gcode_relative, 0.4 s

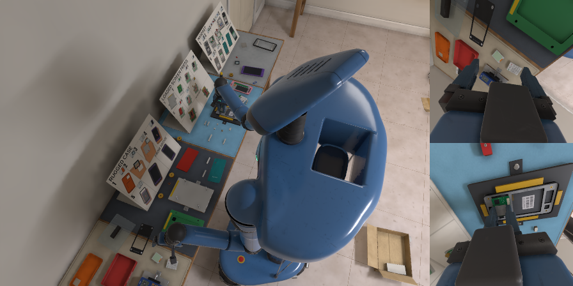R 472 -548 41, -1 0 -100, -100 0 1, 21. L 402 332 143, 34 13 -93, -87 -32 -36, 94. Base. Camera 28 519 1518, 23 -47 -85, -93 -37 -4

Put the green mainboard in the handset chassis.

T1 G91 G1 X0.5 Y0.0 Z-2.0 A0.0 B0.0 C0.0 S13.1
